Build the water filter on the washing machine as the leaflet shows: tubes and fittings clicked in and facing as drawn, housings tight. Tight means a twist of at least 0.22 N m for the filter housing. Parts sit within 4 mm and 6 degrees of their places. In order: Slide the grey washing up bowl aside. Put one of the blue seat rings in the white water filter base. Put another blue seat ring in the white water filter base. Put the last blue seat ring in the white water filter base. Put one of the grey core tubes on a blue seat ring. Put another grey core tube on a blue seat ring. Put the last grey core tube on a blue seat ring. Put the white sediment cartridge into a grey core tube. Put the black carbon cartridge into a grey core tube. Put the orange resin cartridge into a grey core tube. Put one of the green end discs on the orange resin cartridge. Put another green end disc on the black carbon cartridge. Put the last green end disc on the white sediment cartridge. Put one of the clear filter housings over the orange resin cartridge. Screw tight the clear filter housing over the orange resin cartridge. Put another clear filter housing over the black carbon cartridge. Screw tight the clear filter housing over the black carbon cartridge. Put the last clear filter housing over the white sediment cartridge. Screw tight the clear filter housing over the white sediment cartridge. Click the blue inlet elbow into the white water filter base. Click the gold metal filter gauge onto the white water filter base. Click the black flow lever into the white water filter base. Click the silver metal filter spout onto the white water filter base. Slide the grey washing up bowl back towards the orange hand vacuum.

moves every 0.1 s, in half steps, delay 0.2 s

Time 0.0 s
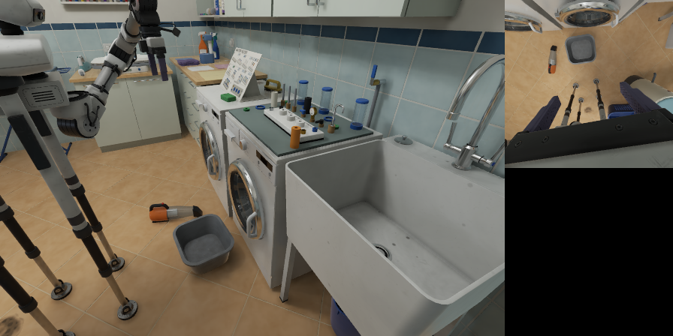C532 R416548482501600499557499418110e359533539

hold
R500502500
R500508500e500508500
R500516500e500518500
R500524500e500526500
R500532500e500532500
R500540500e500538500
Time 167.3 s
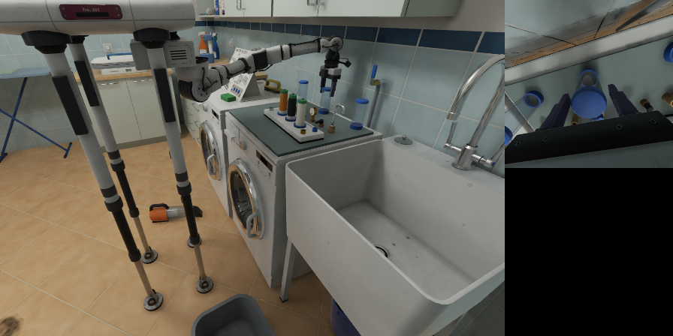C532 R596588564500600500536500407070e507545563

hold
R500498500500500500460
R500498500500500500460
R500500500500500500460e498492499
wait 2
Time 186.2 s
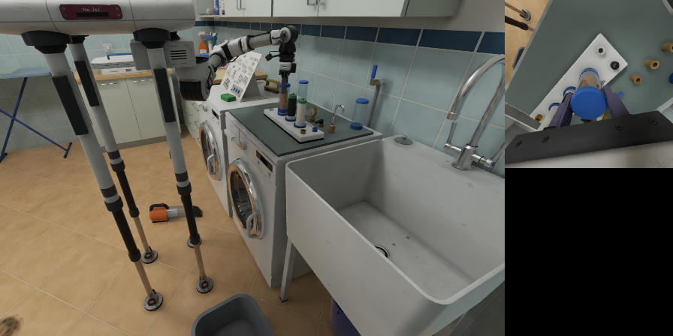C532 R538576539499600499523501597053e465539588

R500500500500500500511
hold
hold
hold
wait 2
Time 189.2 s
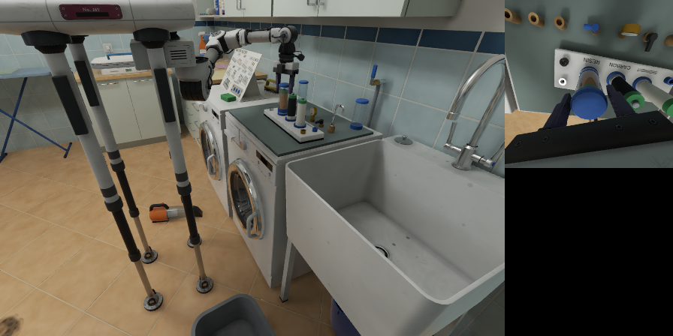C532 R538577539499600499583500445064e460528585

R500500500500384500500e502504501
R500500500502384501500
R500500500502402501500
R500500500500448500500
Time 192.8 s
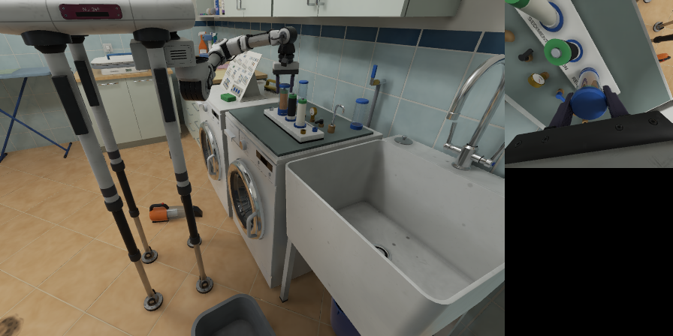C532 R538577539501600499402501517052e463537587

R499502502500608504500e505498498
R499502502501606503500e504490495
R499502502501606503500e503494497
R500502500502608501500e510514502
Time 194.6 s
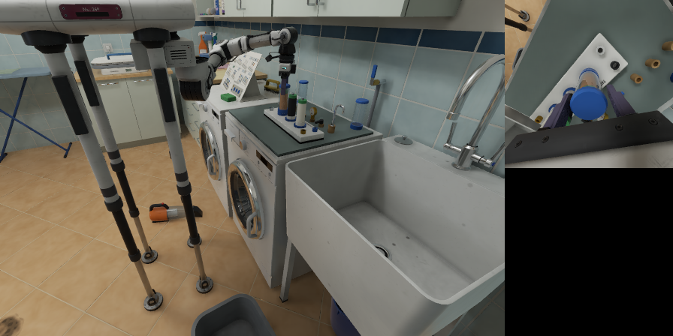C532 R538577539499600500524500597065e464538588

R500500500502426501500e488464491
R500500500500400500500e484458490
R500500500500386500500
R500500500502384501500e492476493
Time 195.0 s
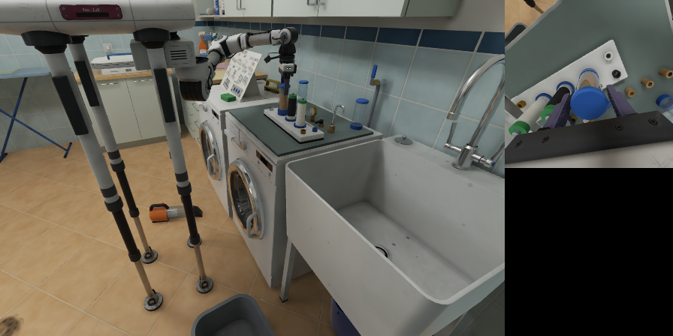C532 R538578538499600500472500596065e462532586

R500500500502384501500
R500500500502384501500e499502502
R500500500503384499500e501506503
R500502500503384499500e499506502
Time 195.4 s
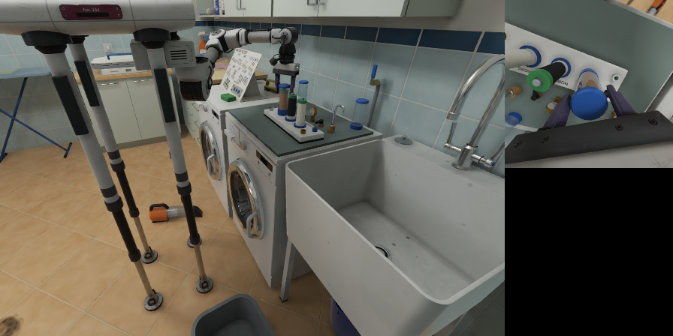C532 R538577539499600500408499539065e461528585

R500500500502384501500e501506503
R500498500500384500500e500500500
R500500500500384500500e498496499
R500500500502384501500e499494497
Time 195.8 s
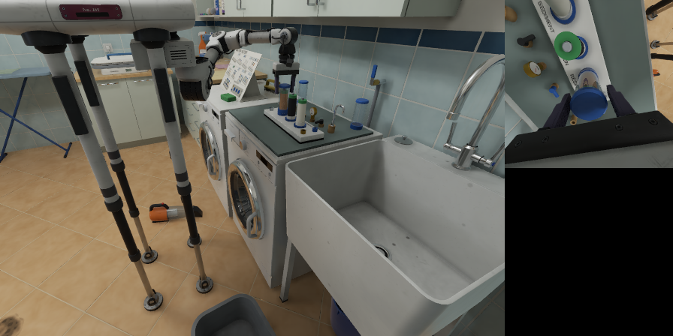C532 R538577539499600499411499454065e461529585

R500500500502384501500e502504501
R500500500502384501500e500500500
R500500500502384501500e501504503
R500500500502384501500e501504503
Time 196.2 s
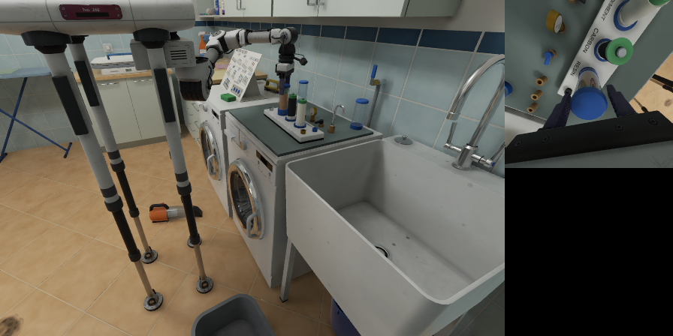C532 R538578539499600499478499402065e460528585

R500500500500384500500e497502501
R500500500500384500500e496496499
R500500500502384501500e498496499
R500500500502384501500e502504501
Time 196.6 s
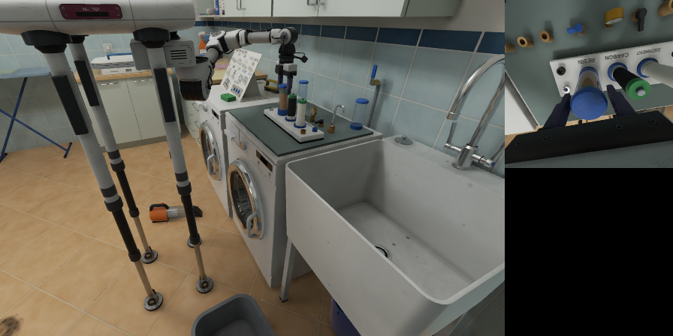C532 R538577539499600499561500421065e460528585

R500500500503384499500e500500500
R500500500503384499500e499504502
R500500500502384501500
R500500500500386500500
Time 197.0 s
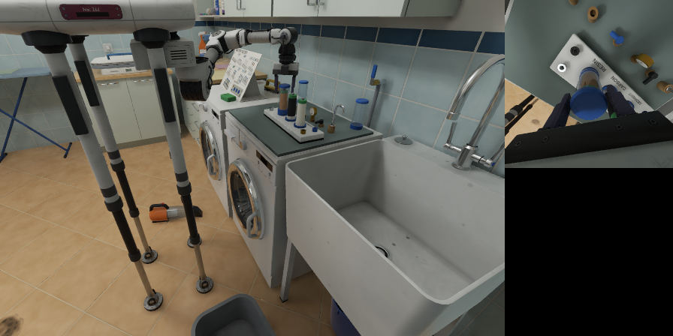C532 R538577539500600500600500497065e460529585

R500500500500422500500
R498500499500470500500
hold
hold
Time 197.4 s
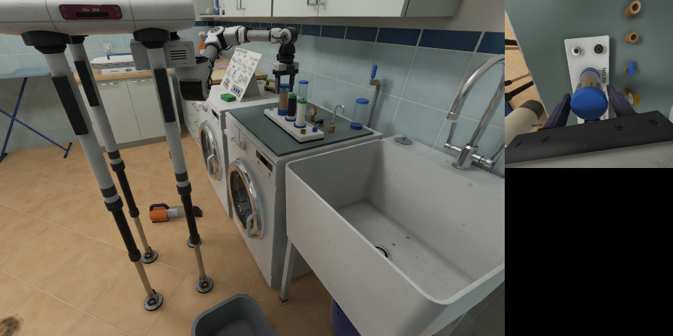C532 R538578538499600500586501551065e459524583

R500500500500500500460
R500500500500500500460
R500500500500500500460
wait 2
R500500500500502500460
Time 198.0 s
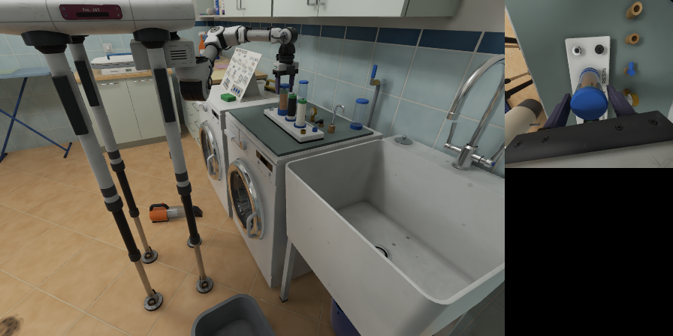C532 R538577539499600500586501551060e459524583

R500500500500502500490
R500500500500500500490
R500500500500508500490
R500500500500528500500
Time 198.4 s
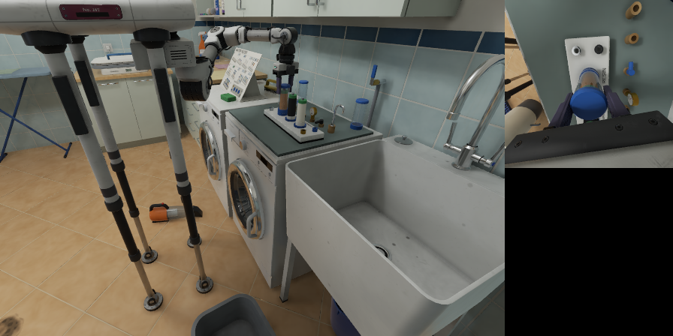C532 R538577539500600500586500551053e459524583

R500500500500554500500
R500500500498580499500
R500500500498598499500e512540513
R500500500497604501500
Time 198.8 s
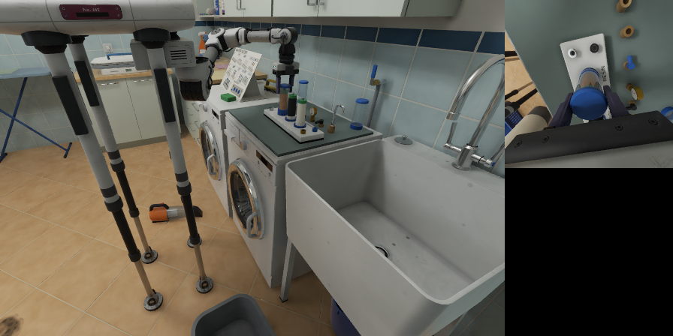C532 R538578539500600500597500523053e461530585

R500500500497606501500e516542510
R500500500497606501500e511530506
R500500500499606502500e502504501
R500500500499606502500e504506501
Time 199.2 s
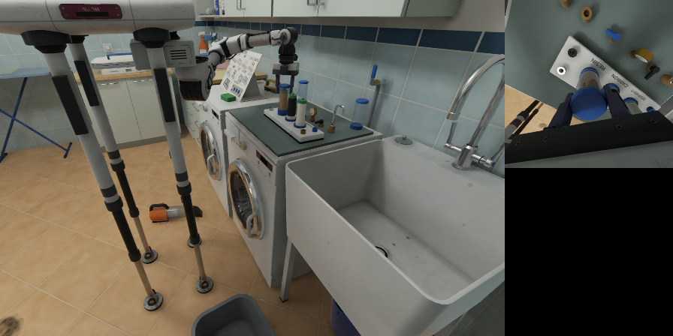C532 R538578539500600500585500448053e464537587

R500500500499606502500e500496500
R500500500497606501500e500500500
R500500500497606501500e496492499
R500500500497606501500e500500500
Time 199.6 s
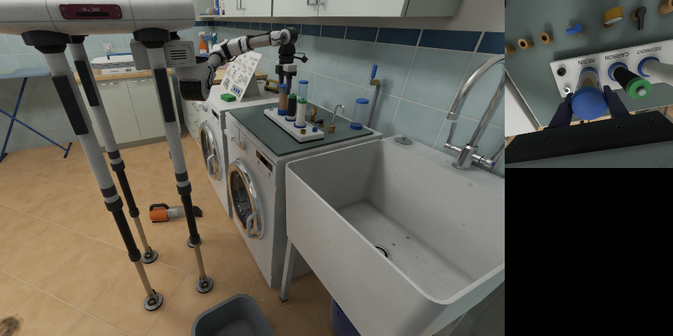C532 R538578539500600500522500402053e464537587

R500500500497606501500e500500500
R500500500497606501500e503502499
R500500500497604501500e504510501
R500500500497604503500e502502501
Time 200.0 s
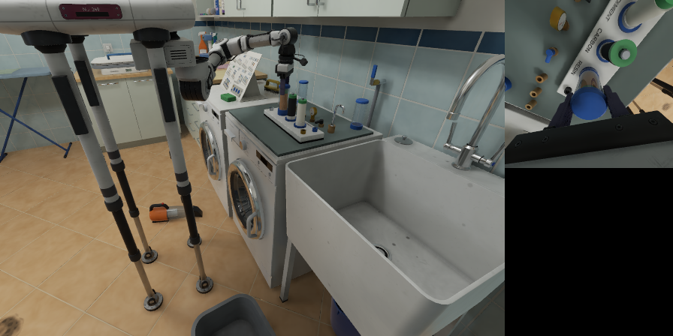C532 R538578539500600501445501417053e463537587

R500500500497606503500e504508501
R498502499497606503500e503498497
R498502499499594504500e503498499
R498500499499562504500
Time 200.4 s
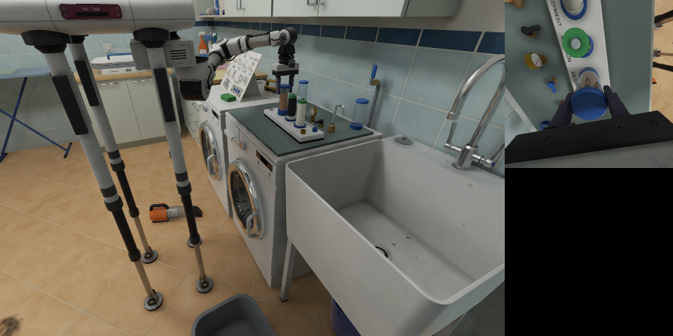C532 R538578539501600501402501481053e463538588

R498500499499538504500
R498500499499528504500e505500498
R498500499500526504500e500480494
R498500499500526504500e498474493
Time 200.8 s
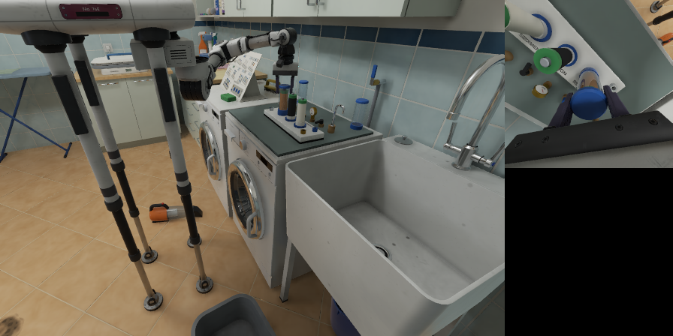C532 R538578539501600500403501525053e463539588

R498500499500526504500
R498500499500526504500
R498500499500526504500e509504499
R500502500500526504500
